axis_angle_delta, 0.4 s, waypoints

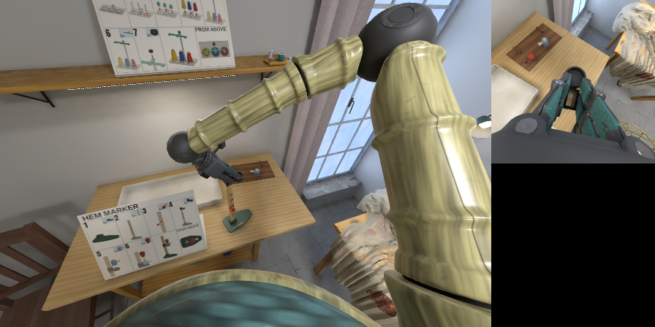R 559 105 363, 37 -43 -82, -78 -63 -2, 20. Camera 133 7 819, 74 7 -67, 9 -100 0

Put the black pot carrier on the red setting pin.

position: -0.2 0.0 -1.2; rotation: 0.10 0.79 -0.60 0.1; gripper: 0.0
